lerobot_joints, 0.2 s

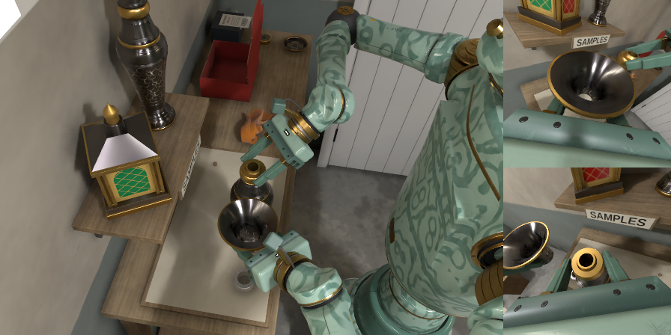R joints 86 36 -87 129 58 -79 -90, 473 -17 1107, 66 45 -60, 56 -83 -1, 57. L joints 102 63 -120 135 11 -33 -87, 454 127 1078, 66 -63 -42, -69 -72 0, 56. Torso joints 382. Base. Camera 397 535 1816, 9 -61 -78, -98 -17 2
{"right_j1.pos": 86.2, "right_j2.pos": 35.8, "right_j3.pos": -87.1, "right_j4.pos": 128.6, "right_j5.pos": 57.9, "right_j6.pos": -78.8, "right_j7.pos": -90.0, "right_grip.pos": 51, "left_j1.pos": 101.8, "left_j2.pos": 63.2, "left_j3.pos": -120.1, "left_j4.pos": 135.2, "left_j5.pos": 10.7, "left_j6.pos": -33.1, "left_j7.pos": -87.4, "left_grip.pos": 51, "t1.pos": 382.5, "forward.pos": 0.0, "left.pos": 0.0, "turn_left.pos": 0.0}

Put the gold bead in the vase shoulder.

{"right_j1.pos": 85.7, "right_j2.pos": 35.7, "right_j3.pos": -87.3, "right_j4.pos": 128.5, "right_j5.pos": 57.1, "right_j6.pos": -78.7, "right_j7.pos": -90.0, "right_grip.pos": 42, "left_j1.pos": 101.8, "left_j2.pos": 63.2, "left_j3.pos": -120.1, "left_j4.pos": 135.2, "left_j5.pos": 10.6, "left_j6.pos": -33.0, "left_j7.pos": -87.4, "left_grip.pos": 41, "t1.pos": 382.5, "forward.pos": 0.1, "left.pos": 0.2, "turn_left.pos": 0.0}
